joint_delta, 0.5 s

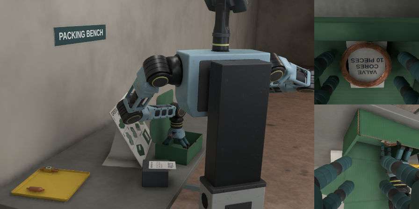R joints 34 71 -54 104 115 -50 -157, 454 -207 972, 16 72 -67, -97 24 2, 35, tips 19 -26 131, 19 26 131, -19 25 131, -19 -25 131. L joints 42 19 -76 88 45 -83 -65, 400 34 811, 0 0 -100, 65 76 0, 78, tips 19 47 131, 19 -47 131, -19 -46 131, -19 46 131. Torso joints 792. Base. Camera -1135 599 1493, 92 -28 -26, -29 -96 2

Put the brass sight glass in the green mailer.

R500500500500500500500501t500500499i500500500m500500499r500500500 L548527547622555383539499t500500500i500501500m500500500r500501500 B500500500
